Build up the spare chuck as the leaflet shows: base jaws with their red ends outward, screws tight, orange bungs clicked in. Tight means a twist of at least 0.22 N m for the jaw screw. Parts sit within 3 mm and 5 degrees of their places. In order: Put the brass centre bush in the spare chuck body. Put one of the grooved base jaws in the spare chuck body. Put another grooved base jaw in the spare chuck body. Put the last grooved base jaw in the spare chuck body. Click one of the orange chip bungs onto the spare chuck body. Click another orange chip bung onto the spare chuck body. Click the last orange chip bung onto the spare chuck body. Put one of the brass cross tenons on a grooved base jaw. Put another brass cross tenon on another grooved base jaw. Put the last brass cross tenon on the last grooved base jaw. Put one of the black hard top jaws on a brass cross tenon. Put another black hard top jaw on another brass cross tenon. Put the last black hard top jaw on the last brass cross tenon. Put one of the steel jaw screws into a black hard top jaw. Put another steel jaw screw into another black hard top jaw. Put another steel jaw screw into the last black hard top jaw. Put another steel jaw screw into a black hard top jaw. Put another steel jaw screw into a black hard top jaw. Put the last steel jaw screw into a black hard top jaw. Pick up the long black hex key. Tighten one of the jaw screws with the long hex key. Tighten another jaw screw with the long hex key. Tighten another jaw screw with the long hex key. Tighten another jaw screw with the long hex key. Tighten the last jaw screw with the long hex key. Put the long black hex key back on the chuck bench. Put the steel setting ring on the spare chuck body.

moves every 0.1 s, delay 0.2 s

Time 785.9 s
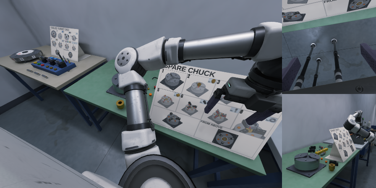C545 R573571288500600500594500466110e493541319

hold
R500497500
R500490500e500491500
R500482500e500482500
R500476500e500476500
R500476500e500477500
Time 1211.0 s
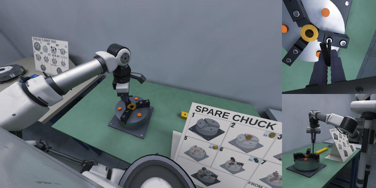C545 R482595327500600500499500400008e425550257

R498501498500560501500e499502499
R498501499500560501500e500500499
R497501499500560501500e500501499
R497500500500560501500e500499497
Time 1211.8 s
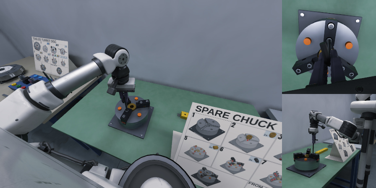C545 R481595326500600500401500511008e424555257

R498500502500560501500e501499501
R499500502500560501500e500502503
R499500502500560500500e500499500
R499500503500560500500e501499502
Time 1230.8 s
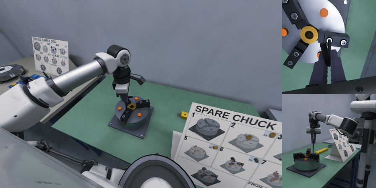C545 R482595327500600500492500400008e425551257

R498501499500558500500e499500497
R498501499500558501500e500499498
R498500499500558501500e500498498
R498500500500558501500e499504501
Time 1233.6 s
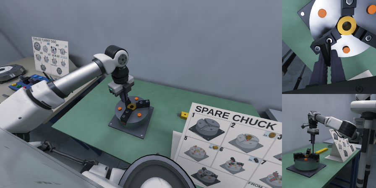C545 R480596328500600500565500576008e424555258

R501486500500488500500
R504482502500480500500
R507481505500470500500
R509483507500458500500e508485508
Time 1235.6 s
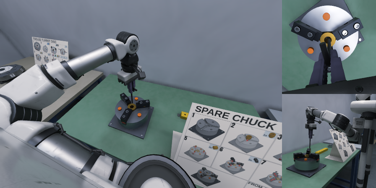C545 R490588337500600500445500417008e430546269

R534502525500446500500e522493534
R530501522500457500500e520497531
R522500516501470500500e514502523
R512500508501484500500
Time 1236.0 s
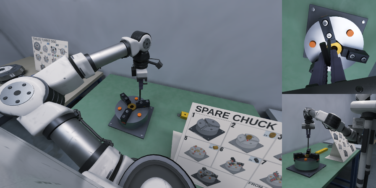C545 R503589346500600499519499402008e437545282

hold
hold
hold
R504501498
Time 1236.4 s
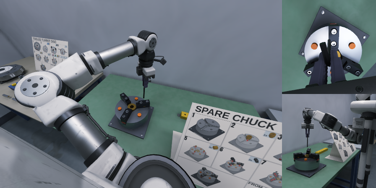C545 R507589349500600500539500408008e441545288

R508502496
R512504494
R513506493500501499500
R509507495
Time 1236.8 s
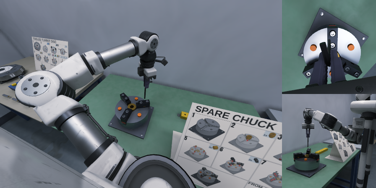C545 R509590348500600500538500408008e441545289

R504506498
R501504500499500500500
hold
hold
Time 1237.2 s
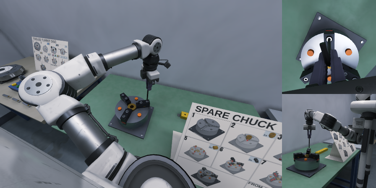C545 R512592346501600500538500407008e442546290

hold
R500500500
R500501501
R500502501
R500503500
R500504500
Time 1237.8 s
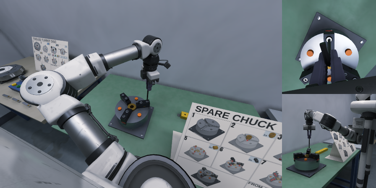C545 R512593347501600499538499407008e442546290

R500504500
R500503500
hold
hold
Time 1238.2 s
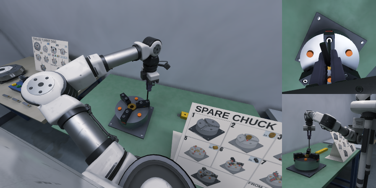C545 R513594347501600499538499407008e442547290

hold
R500500499501516500500
R500500499501534500500
R500500498500549500500e497521508
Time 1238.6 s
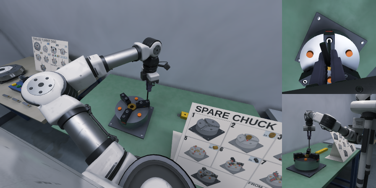C545 R513595347501600499536499407008e442547290

R499500498500555501500
R499500498500559500500e498514505
R498500498500560500500e498506501
R498500498500560500500e498502499
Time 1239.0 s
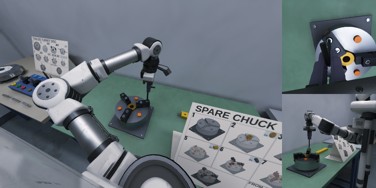C545 R512594346500600500467500406008e441553293

R498500499501559500500e498499497
R498500499500559501500e499498498
R497500500500560501500e499499498
R497500500500560501500e499499498
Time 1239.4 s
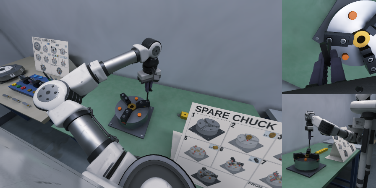C545 R512595345500600500407500462008e440555293

R497500501500560500500e499499498
R498500501500560500500e499498498
R498500502500560501500e499499499
R498500502501560501500e500504502
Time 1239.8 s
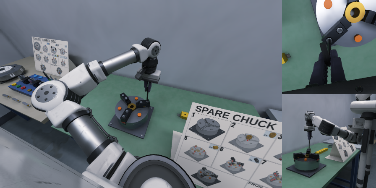C545 R511595345500600500411500545008e439555292

R498500502500560500500e500500500
R499500503500560500500e500501501
R500500503500560501500e501496500
R500500502501560501500
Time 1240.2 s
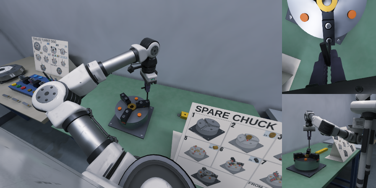C545 R510595346501600500476500597008e439556292

R501500502501560501500e501498500
R501500502500560500500e501500501
R501500502500559501500e502494500
R502500502500560501500e501500502
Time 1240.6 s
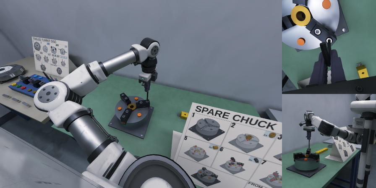C545 R511595347500600500557500582008e439556293

R502500501500559501500e502497501
R502500501500553500500e501498500
R501500500501543500500
R501500500501526500500
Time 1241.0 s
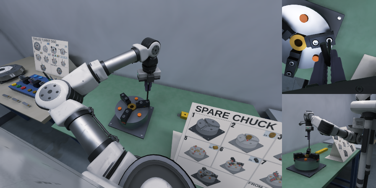C545 R511595347500600500599500512008e440555293

hold
hold
hold
hold
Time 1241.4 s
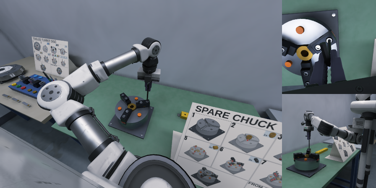C545 R512595347500600500598500481008e440556294

hold
R500500501
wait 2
R500499501500497500500
R500498501501493500500
R500495501501488500500
R500492500501482500500
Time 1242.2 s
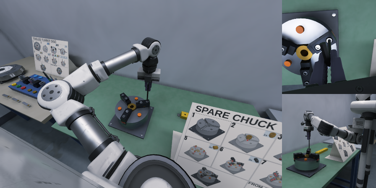C545 R512595348500600499599499484008e441556294

R499493500501466500500
R498497500500451500500e501479490
R497499499500444500500
R498500499500442500500e501486492
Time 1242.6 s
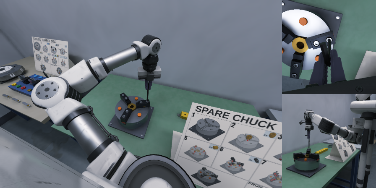C545 R511592348500600501598500521008e441552293

R498500498500442499500e500493495
R499500498500442499500e499498497
R499499498500441500500e499498498
R499500497500441500500e499504501
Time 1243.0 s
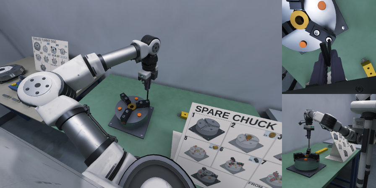C545 R510593347500600501551499586008e441546289

R500500498500442500500e499499498
R500500498500442499500e499501499
R501499498500441500500e500499499
R501500498500441500500e499503501
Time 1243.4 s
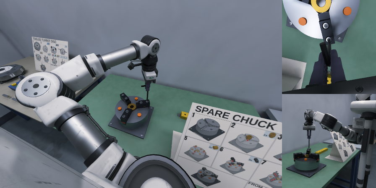C545 R510593346500600500471500596008e441546289

R502500498500441500500e501498500
R502500499500442500500e500499500
R502500499500442500500e501501502
R503500499500441500500e501500501
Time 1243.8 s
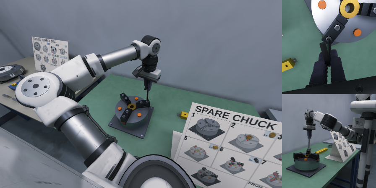C545 R511592345500600500409500542008e441546288

R503500500500441500500e501499501
R502500501500443500500e502498501
R502500501500449500500e500504503
R501501501500457500500e500505503
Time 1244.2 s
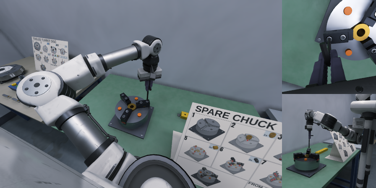C545 R512593345500600500408500461008e441546289

R501503501500474500500
R500504500
R500504500
R500504500
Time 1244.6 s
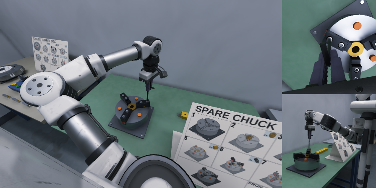C545 R512593346500600500438500421008e442547290

hold
hold
hold
R499500500501516500500
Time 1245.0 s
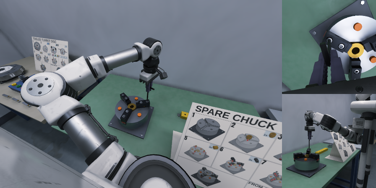C545 R512595346500600499438499421008e441547290

R499501499501533500500
R498501500501547500500
R498501500500554500500
R498501501500558500500e497513504
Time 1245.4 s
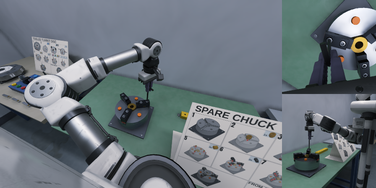C545 R512595345500600500418500443008e441549291

R498501501500559500500e498506501
R498501501501559500500e498499497
R498501501501559500500e498502498
R498500502501559500500e499503500
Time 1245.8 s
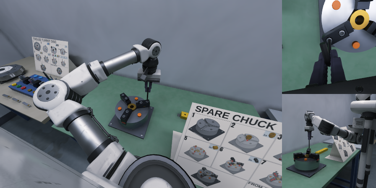C545 R511595345500600499402500522008e440555293

R499500503500559500500e499502500
R499500503500559500500e500498499
R500500503501560500500e500498499
R500500503501560500500e499504501
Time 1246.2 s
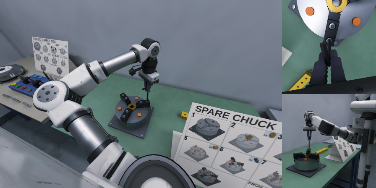C545 R511595346500600499451500587008e440555293

R500500503500559500500e500499500
R501500502500559500500
R501500502501559500500e501498500
R502500502501559500500e501500501
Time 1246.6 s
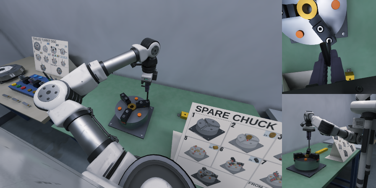C545 R510595347500600499533501594008e440555293

R502500502500559499500e501495499
R502500501500559500500e501501502
R502500501500559500500e501499501
R502500500501559500500e501500501
